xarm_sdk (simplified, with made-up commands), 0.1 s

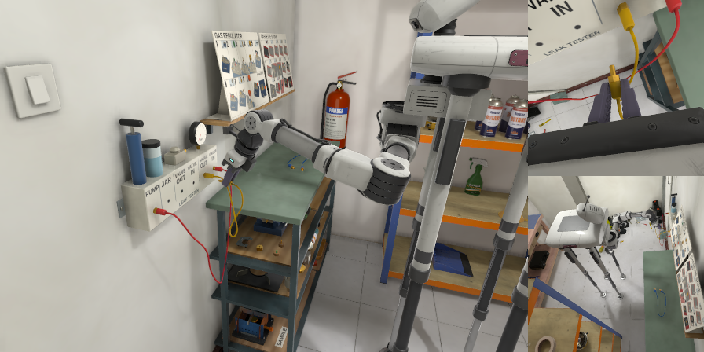R 699 291 983, 48 -4 -88, -7 -100 0, 15. Base. Camera 212 1122 1392, 37 -85 -38, -91 -41 1
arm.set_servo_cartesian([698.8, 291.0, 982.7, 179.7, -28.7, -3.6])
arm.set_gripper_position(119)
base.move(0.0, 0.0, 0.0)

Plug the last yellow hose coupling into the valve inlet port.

arm.set_servo_cartesian([735.2, 316.1, 975.7, 179.7, -28.7, 3.4])
arm.set_gripper_position(3)
